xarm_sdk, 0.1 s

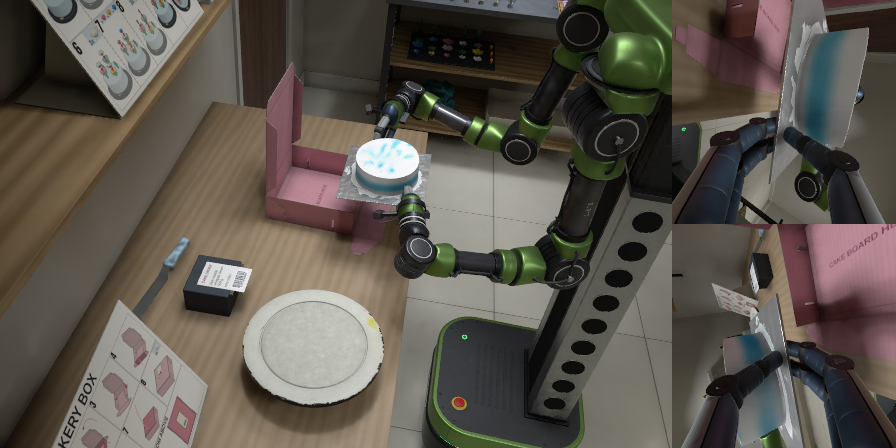R 531 -99 196, 23 85 -47, -13 -45 -88, 0, tips 0 -9 145, 12 6 146, -12 6 146. L 424 98 197, 18 -86 -47, 10 -46 88, 0, tips 0 7 145, 12 -8 146, -12 -7 146. Base. Camera 388 1323 1221, 12 -73 -68, -98 -21 5
right.set_servo_cartesian([531.3, -99.2, 196.2, -118.2, 0.3, -15.1])
right.set_gripper_position(0)
right.move_thumb(0.0, -9.0, 144.7)
right.move_index(11.5, 6.2, 146.4)
right.move_middle(-11.5, 5.7, 145.6)
left.set_servo_cartesian([424.0, 97.8, 197.2, 118.0, 0.1, 11.8])
left.set_gripper_position(0)
left.move_thumb(0.0, 7.4, 144.9)
left.move_index(11.5, -8.4, 146.1)
left.move_middle(-11.5, -6.8, 146.4)
base.move(0.0, 0.0, 0.0)

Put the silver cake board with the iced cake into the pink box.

right.set_servo_cartesian([531.2, -99.3, 196.8, -118.3, 0.2, -15.1])
right.move_thumb(0.0, 4.6, 139.2)
right.move_index(11.5, -14.2, 135.4)
right.move_middle(-11.5, -13.8, 134.7)
left.set_servo_cartesian([423.9, 97.9, 197.6, 118.2, 0.0, 11.8])
left.move_thumb(0.0, -7.4, 138.2)
left.move_index(11.5, 14.6, 132.2)
left.move_middle(-11.5, 16.0, 132.5)
base.move(-1.0, -4.6, -0.1)
